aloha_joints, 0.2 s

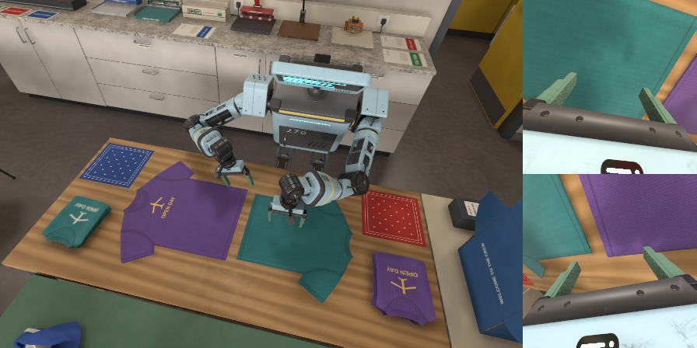R joints 43 59 -16 134 81 -94 56, 361 -260 862, 3 35 -93, -8 -93 -36, 110. L joints 95 -4 -53 72 52 -115 59, 545 -28 912, 0 0 -100, 0 -100 0, 110. Torso joints 389. Base. Camera 1175 -28 1865, -66 -11 -74, -20 98 4
[1.659, -0.070, -0.923, 1.250, 0.913, -2.009, 1.031, 1.00, 0.759, 1.036, -0.283, 2.341, 1.412, -1.636, 0.978, 1.00, 0.389, 0.000, 0.000, 0.000]

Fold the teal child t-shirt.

[1.658, -0.069, -0.923, 1.250, 0.913, -2.008, 1.031, 1.00, 0.914, 1.006, -0.443, 2.338, 1.418, -1.620, 1.042, 1.00, 0.389, 0.000, 0.000, 0.000]
